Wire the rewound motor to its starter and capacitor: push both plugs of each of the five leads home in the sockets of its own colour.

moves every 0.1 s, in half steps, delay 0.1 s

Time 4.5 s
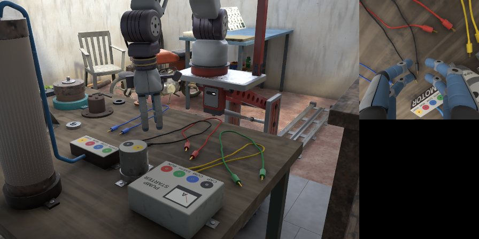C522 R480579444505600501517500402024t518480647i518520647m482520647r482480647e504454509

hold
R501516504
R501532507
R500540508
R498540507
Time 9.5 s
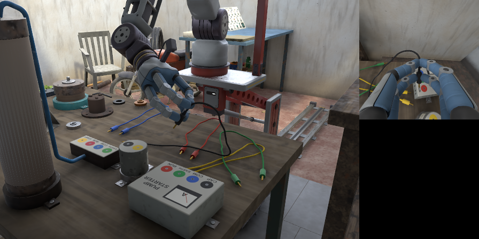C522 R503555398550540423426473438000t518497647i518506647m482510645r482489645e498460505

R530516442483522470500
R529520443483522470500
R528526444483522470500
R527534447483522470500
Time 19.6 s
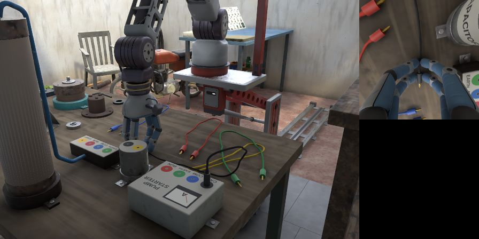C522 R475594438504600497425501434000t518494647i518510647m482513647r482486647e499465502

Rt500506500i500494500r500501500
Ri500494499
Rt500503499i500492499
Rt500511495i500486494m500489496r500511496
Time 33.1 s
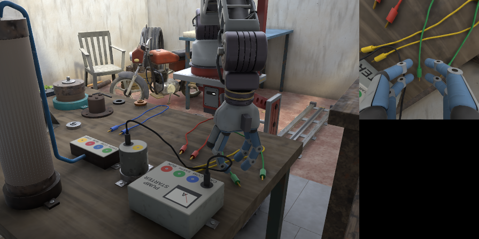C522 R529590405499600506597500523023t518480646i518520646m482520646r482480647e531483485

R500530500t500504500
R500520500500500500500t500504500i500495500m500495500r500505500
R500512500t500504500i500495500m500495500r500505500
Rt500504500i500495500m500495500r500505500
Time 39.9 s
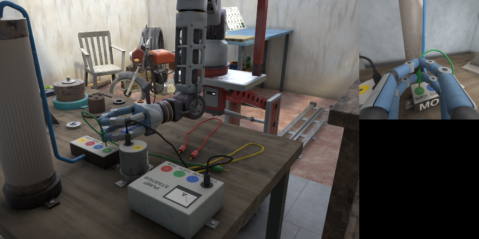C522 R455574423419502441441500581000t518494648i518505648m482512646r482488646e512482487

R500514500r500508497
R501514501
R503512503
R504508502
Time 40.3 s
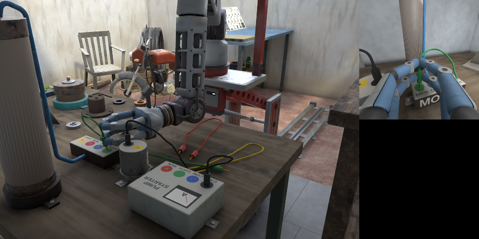C522 R455577423419502441441500581000t518494647i518505648m482512646r482488646e512485486

hold
hold
hold
R500500500
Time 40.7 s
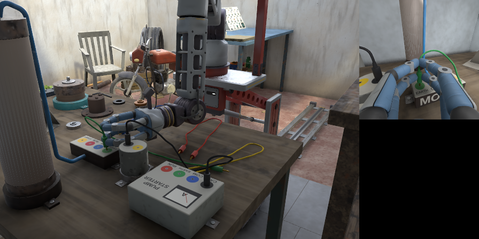C522 R455577423419502441441500581000t518494647i518505648m482512647r482489646e512485486

R500496500t500504498i500493496m500495498r500504498
Rt500494499i500504498m500502499r500498500
Rt500487499i500513498m500507500r500492500
Rt500487499i500514499m500508500r500492500
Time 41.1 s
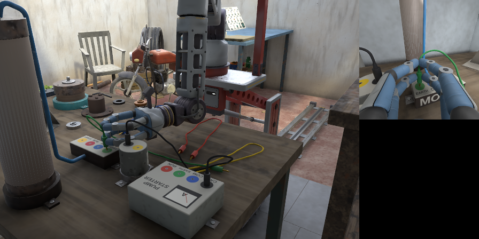C522 R455577423419502441441500581003t518489646i518508646m482514646r482486646e512485486

Rt500491500r500493500
hold
hold
hold
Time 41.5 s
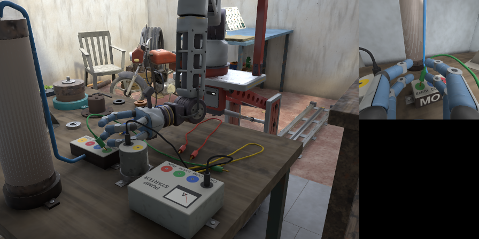C522 R455577423419502441441500581023t518480646i518519647m482520647r482480646e512484486

hold
hold
Rr500501500
hold
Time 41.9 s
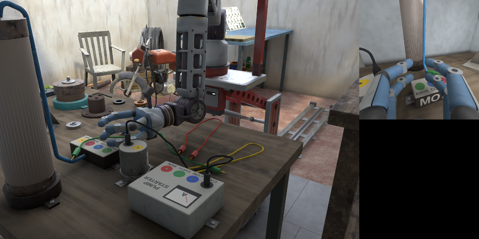C522 R455577423419502441441500581023t518480646i518520647m482520647r482479646e512484486

hold
R501494501499500501500
R501486501
R501482501496506496500
R501482501493514490500
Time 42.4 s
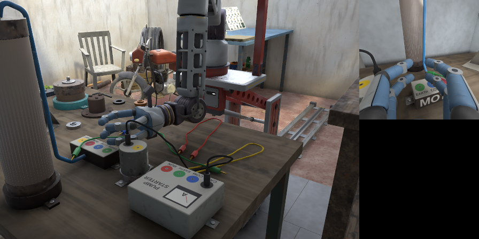C522 R456575423419501441441501581023t518480646i518520647m482520647r482480646e513483487

R501480501491522484500
R500480500488528478500
R500478500485530475500
R499482501484528477500
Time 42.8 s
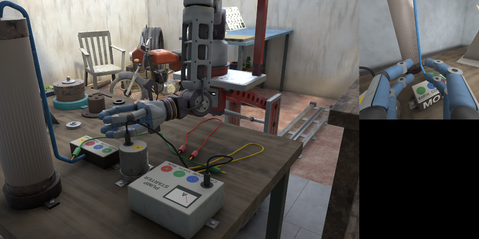C522 R455571424411508455456514589023t518480646i518520647m482520647r482480646e518478488

R497480503482528478500
R494482503484528477500
R493480504484528477500
R493480504483528475500
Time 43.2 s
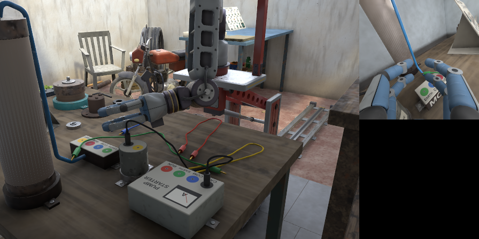C522 R455568425406517470475528593023t518480646i518520647m482520647r482480646e520475489

R490484504481528477500
R488484505482528478500
R486486505484528477500
R484488504484528477500
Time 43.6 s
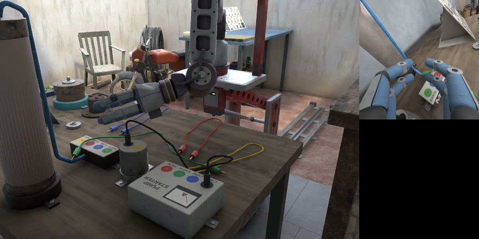C522 R452564426406531488503544590023t518480646i518520647m482520647r482480646e520470492

R483490505482528478500
R483492505482528478500
R481492504483526475500
R479496503485526475500
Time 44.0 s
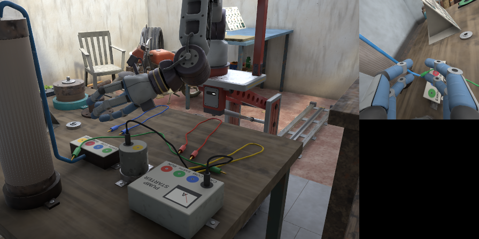C522 R449563428411545501528552581023t518480646i518520647m482520647r482480646e517468494

R479498506485528475500
R480502505484528477500
R480502505484528477500
R481504504485526475500
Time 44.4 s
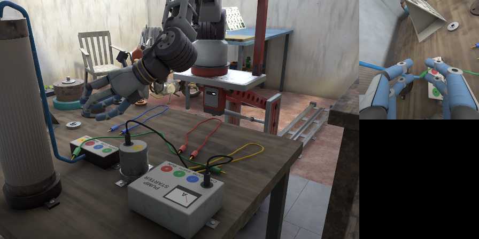C522 R446563429419558511548554569023t518480646i518520647m482520647r482480646e513468495

R480506505484526474500
R479506503484526474500
R480508502484526474500
R484510501484526474500
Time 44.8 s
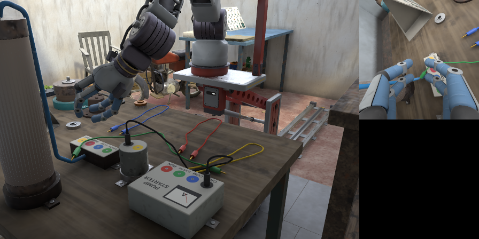C522 R441564430436575518572550549023t518480646i518520647m482520647r482480646e505469496

R484512501483526475500
R484514501484526477500
R486516502485526475500
R487516501484526474500
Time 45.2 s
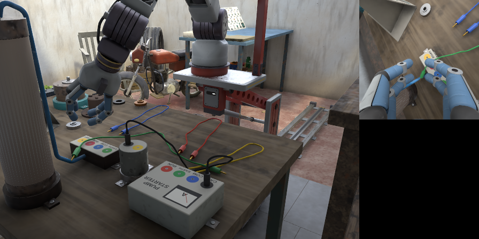C522 R439568430453586519587541528023t518480646i518520647m482520647r482480646e499471497

R490516501484526474500
R490518501483526475500
R492518500483526475500
R492516500484528474500
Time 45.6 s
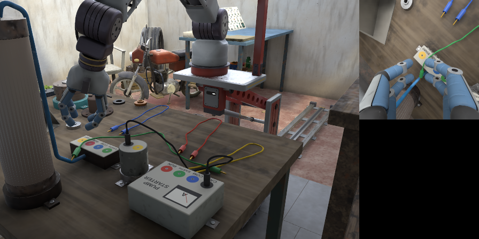C522 R438572430473595514596526506023t518480646i518520647m482520647r482480646e492473499

R493518498484528474500
R496520498485526475500
R496520498487524477500
R496520498489520480500
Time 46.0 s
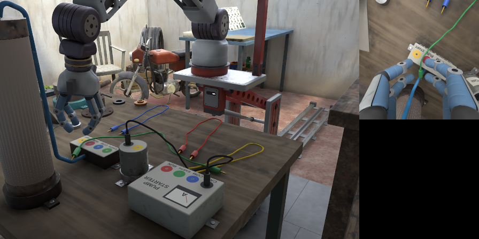C522 R437575430492599507599509485023t518480646i518520647m482520647r482480646e485476501

R496512498493514487500
hold
hold
hold
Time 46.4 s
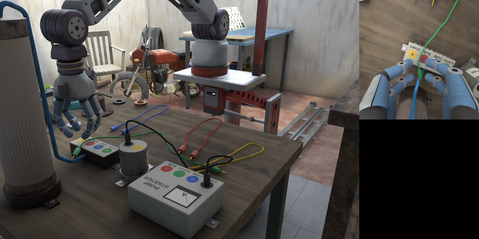C522 R437577429500600503597501477023t518480646i518520647m482520647r482480646e483478501

hold
R500522503506502497500
R501540504513502496500t500501500i500498500m500498500
R500544503511502498500t500505500i500495500m500495500r500504500
R501526501504502499500
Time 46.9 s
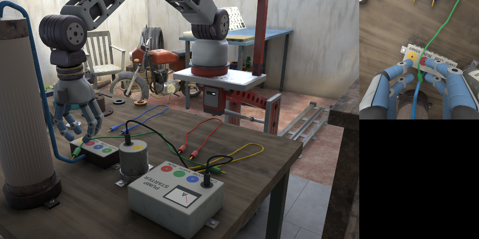C522 R437583430502600509597500476022t518481646i518519647m482519647r482480646e481484498

R500514500t500505500i500495500m500495500
R500510500t500505500i500495500m500496500r500504500
Rt500505500i500495500m500496500r500504500
Rt500505500i500495500
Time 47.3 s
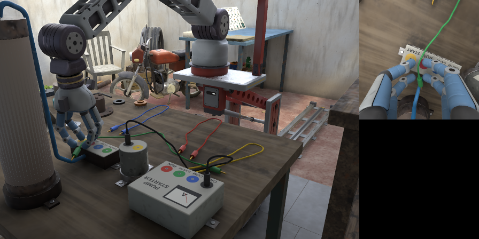C522 R437585430503600509597500476010t518487646i518513647m482514646r482485646e481485498

Rt500505500i500495500m500497501r500504500
Rt500505500i500495500m500497501r500504500
Rt500505500i500495500r500504500
Rt500505500i500495500m500497501r500504500
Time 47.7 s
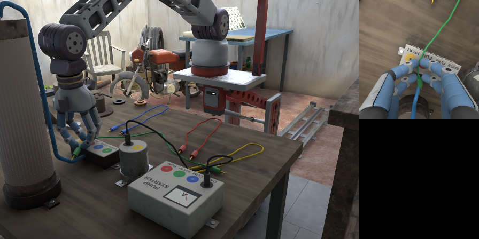C522 R437585430503600509597499476000t518493647i518508647m482513646r482489646e481485498

Rt500505500i500494500m500496501r500504501
Rt500506500i500493499r500504501
Rt500505499i500492498m500496500r500505500
Rm500496501r500506500
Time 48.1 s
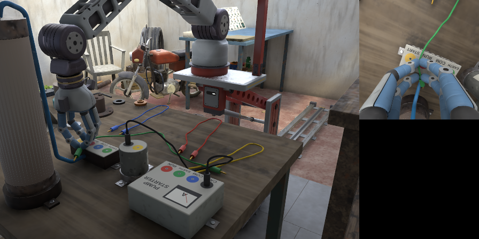C522 R437585430503600509597499476000t518496648i518507649m482510646r482494647e481485498

Ri500494497m500495500r500506499
Rt500510495i500485493m500492496r500510495
Rm500491496
hold
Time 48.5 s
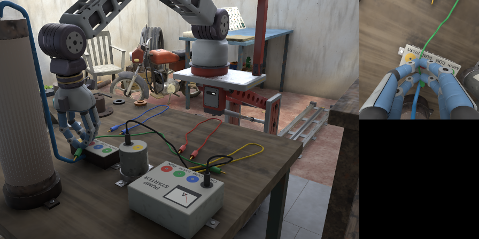C522 R437585430503600509597500476000t518496648i518507649m482508646r482497647e481485498

Rm500492497
hold
Rr500508496
R501506501t500503497i500492495m500497498r500502497
R501504501500500500500t500492499i500504498m500505500r500492500
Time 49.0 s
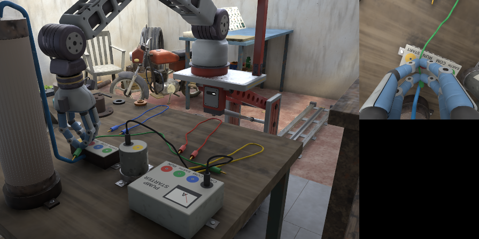C522 R437585430503600509597500475000t518496648i518507648m482508646r482496646e481485498

R500500500t500485499i500512498m500511501r500485500
R500494503497502500500t500484500i500515500m500513502r500484501
R508486509496514501500t500490500i500511500m500513502
R515482519497528503500i500505500r500495500
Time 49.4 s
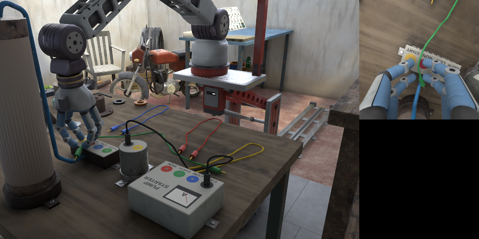C522 R438584430503600507596499472022t518480647i518519647m482519647r482481647e482482499

R523486531496536504500m500502500
R528492539494538503500m500499500
R532494546494538503500
R532500546494538503500
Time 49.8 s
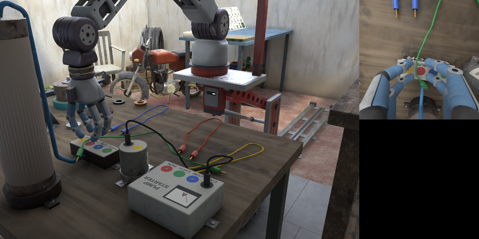C522 R443582438502600503585500448024t518480647i518520647m482521647r482480646e485470505

R534504548494538503500
R531510542496536501500
R522526529499522501500
R509540516
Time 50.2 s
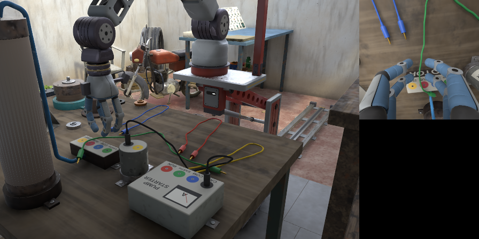C522 R449584446500600500571500429024t518480647i518520647m482521647r482480646e488462509

R503542506
R501532501500500500500
R500518500
hold
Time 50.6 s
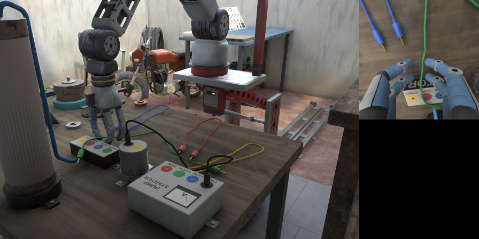C522 R450591447500600500571500429024t518480647i518520647m482521647r482480646e487465507

hold
Rt500502500i500498500m500497500r500501500
Rt500505500i500495500m500494500r500505500
Rt500505500
Rt500505500i500495500m500494500
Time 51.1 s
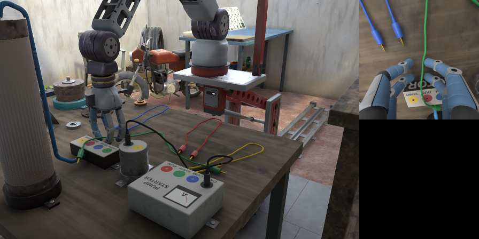C522 R450591447500600500571500429017t518484647i518517647m482516647r482483646e487465507

Rt500505500i500495500m500494500r500505500
Rt500505500i500495500m500494500r500505500
Rt500505500i500495500m500494500
Rt500505500i500495500m500494500r500505500
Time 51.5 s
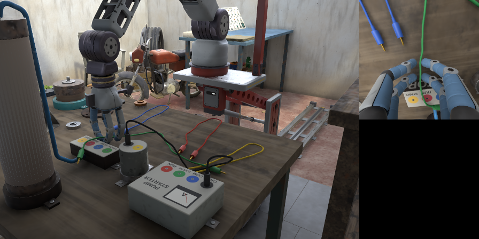C522 R450591447500600500571500429006t518490647i518511647m482510647r482488647e487465507

Rt500505500i500495500m500494500r500505500
Rt500505500i500495500m500494499r500505500
Rt500506499i500494499m500494499r500505500
Rt500507499i500493499m500494499r500506500
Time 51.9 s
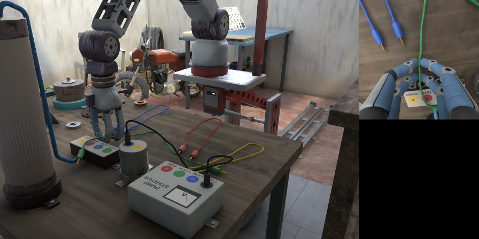C522 R450591447500600500571500429001t518493648i518509648m482505647r482492647e487465507

Rt500503498i500497498r500507499
Rr500508499
Rt500517492i500477489m500479489r500521489
Rt500529483i500461475m500462473r500537474
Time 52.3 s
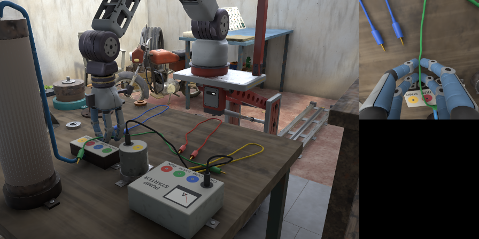C522 R450591447500600500571500429000t518493647i518509647m482505649r482494648e487465507

Rt500537474i500451460m500452457r500547458
Ri500453461r500545460
Rm500453458
Ri500454462
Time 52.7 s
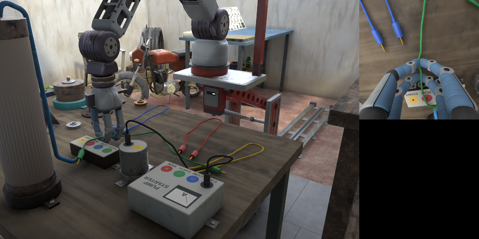C522 R450591447500600500571500429000t519497646i518507647m482504648r482496647e487465507

hold
hold
hold
hold
hold
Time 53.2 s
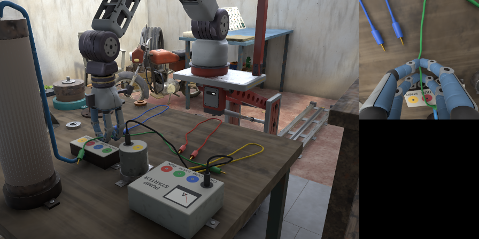C522 R450591447500600500571500429000t519497646i518507647m482504648r482496647e487465507

hold
hold
hold
hold
R500486500
